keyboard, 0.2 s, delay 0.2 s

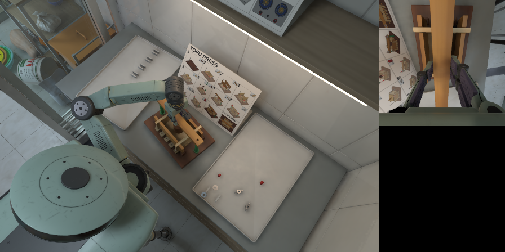R -47 1017 475, 1 100 -1, -77 0 -64, 35. Base. Camera 1212, 1 92 39, 100 -1 0

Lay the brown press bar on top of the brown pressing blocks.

> a2 f3 w1 x9
